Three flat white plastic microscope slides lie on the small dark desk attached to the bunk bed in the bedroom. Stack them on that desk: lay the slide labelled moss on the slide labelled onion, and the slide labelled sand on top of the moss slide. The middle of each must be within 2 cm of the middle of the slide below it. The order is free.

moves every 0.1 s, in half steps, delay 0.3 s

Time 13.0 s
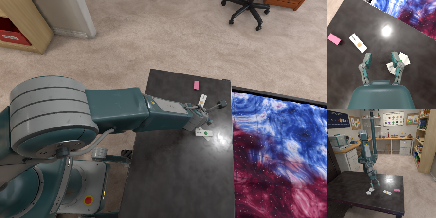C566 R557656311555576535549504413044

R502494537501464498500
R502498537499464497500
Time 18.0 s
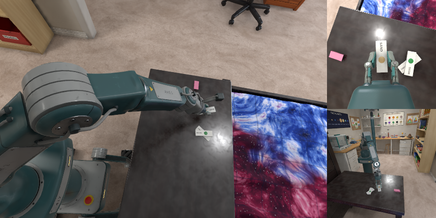C566 R558658315567574509511502401025

R495500483499512502500
hold
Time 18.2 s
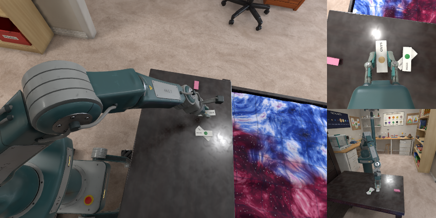C566 R558659313567575501501501400025

R498496493500502500500
hold
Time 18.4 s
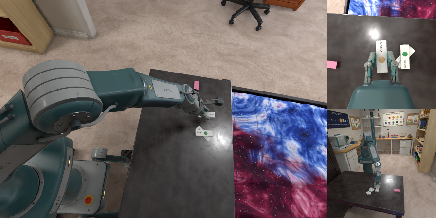C566 R558659311566575498496500400025

hold
hold
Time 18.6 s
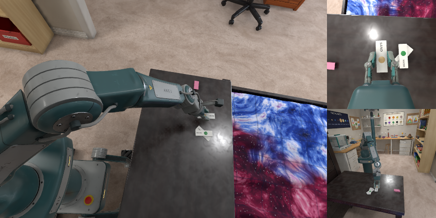C566 R558659311566575497495500400025

hold
R497502480
R496508458
R494518439500498500500
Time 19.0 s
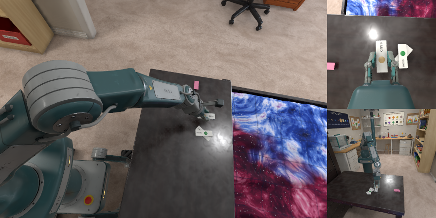C566 R558659311566575497495500400025

R494526432
R496530446
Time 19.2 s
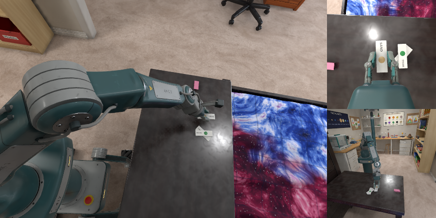C566 R557660308566575497495500400025

R496528464
R496520482
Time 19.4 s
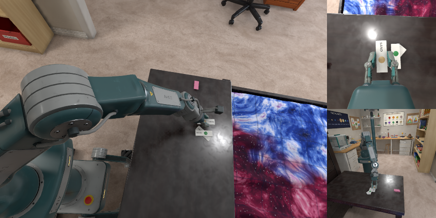C566 R557663301566575498496500400025

R498510493
hold
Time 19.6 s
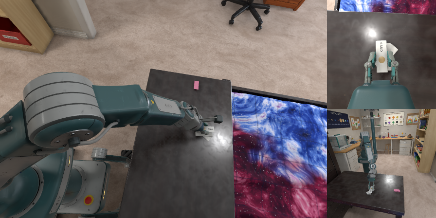C566 R557667296566575498496500400025

hold
hold
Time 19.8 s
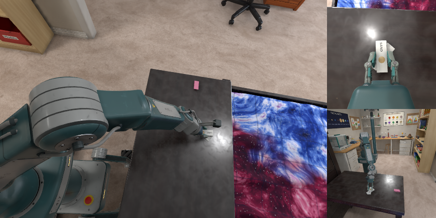C566 R557669294566575498496500400025

hold
hold
R498498499500500500519
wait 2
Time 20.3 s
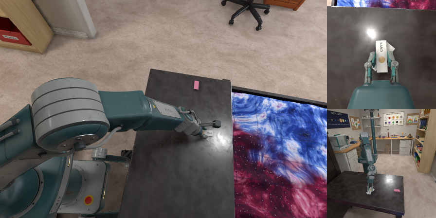C566 R557669294566575498496500400025

hold
hold
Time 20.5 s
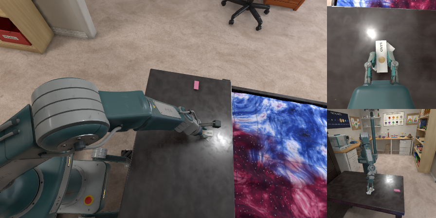C566 R557669294566576498496500400029

hold
R497488497
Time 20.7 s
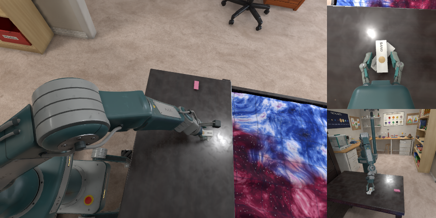C566 R557669295566575498496500400044

R492472497
R484450498
R466432499
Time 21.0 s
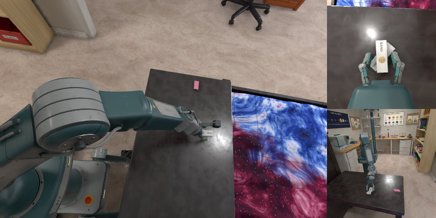C566 R557669295566576498496500400044

R453422500
R445424500
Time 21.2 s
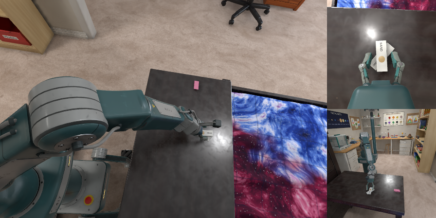C566 R556666294566575498496500400044

R448436498
R458454498
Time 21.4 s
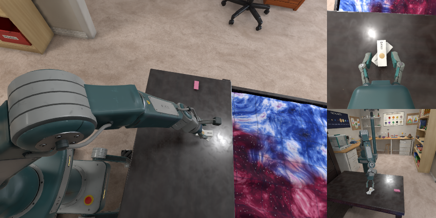C566 R552658295566575498496500400044

R475476499
R488490498
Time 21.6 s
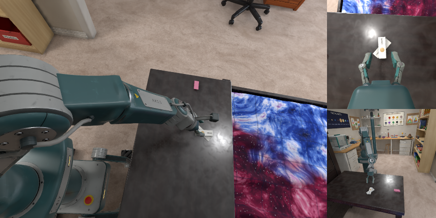C566 R546650295566575498496500400044

hold
hold
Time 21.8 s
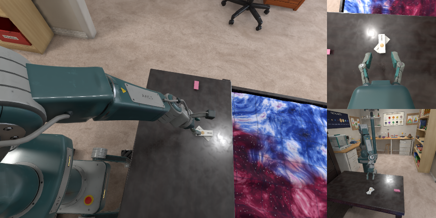C566 R542646295566575498496500400044

hold
hold
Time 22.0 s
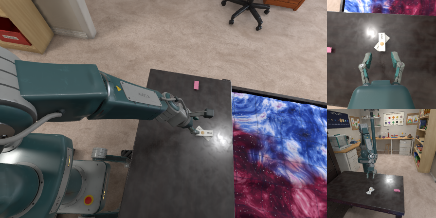C566 R542645295566575498496500400044

hold
hold
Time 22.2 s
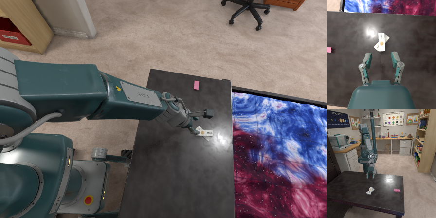C566 R542645295566575498496500400044

hold
hold
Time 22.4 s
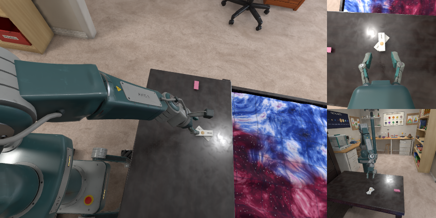C566 R542646295566575498496500400044

hold
hold
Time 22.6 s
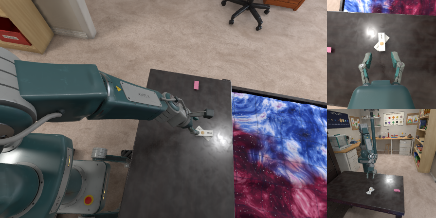C566 R542646295566575498496500400044

hold
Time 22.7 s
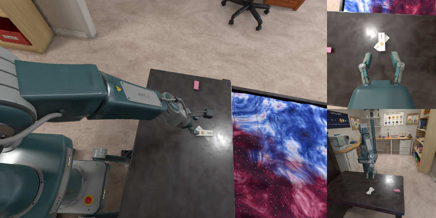C566 R542646295566575498496500400044

hold
hold
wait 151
done
